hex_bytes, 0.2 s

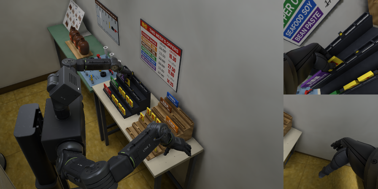R 157 938 663, 0 100 0, 98 0 19, 81, tips 13 -10 103, 18 89 104, 3 90 105, -11 90 102, -24 88 86. L -96 1176 1457, 0 100 1, -85 0 -53, 0, tips 13 -31 104, 13 -48 105, 5 -37 59, -8 -34 52, -18 -33 47. Base. Camera 1344, 0 67 74, 100 0 0

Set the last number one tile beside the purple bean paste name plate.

80080080080080080000080080080080080080080080080080080080080080080080080283B800800800FE7800800800800800800800800800800800800800800800800800800
